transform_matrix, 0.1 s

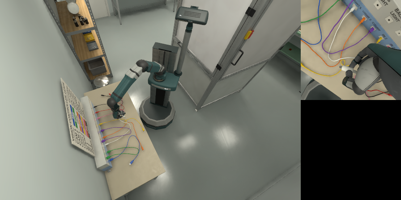R 585 -170 186, -46 44 -77, 53 -55 -64, 1, tips 19 34 106, 18 57 109, 6 45 63. Base. Camera 1023 223 1283, -51 -17 -84, -32 95 1
matrix: 0.708 0.532 -0.465 0.585 0.706 -0.554 0.441 -0.170 -0.022 -0.640 -0.768 0.186; gripper: 0.001; thumb: 0.019 0.034 0.106; index: 0.018 0.057 0.109; middle: 0.006 0.045 0.063
base: 0.000 0.000 0.000

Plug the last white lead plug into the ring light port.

matrix: 0.805 0.470 -0.362 0.590 0.593 -0.644 0.484 -0.170 -0.005 -0.604 -0.797 0.189; gripper: 0.000; thumb: 0.020 0.039 0.103; index: 0.019 0.051 0.106
